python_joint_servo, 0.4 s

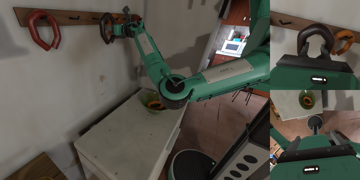R joints 155 25 -99 96 -29 103 -106, 343 -58 881, 0 0 -100, 0 -100 0, 110. L joints 61 40 -44 92 7 -44 -126, 844 304 662, 100 -2 -1, -1 -100 3, 42. Torso joints 945. Camera 281 870 734, 45 -72 -53, -83 -56 5
right.servo_j([2.711, 0.432, -1.725, 1.675, -0.507, 1.797, -1.852])
right.gripper.move(0.110)
left.servo_j([1.070, 0.705, -0.772, 1.609, 0.122, -0.766, -2.207])
left.gripper.move(0.042)
torso.move(0.945)

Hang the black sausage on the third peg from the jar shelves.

right.servo_j([2.711, 0.433, -1.725, 1.679, -0.506, 1.794, -1.851])
left.servo_j([1.118, 0.675, -0.782, 1.572, 0.127, -0.768, -2.252])
left.gripper.move(0.044)
torso.move(0.946)
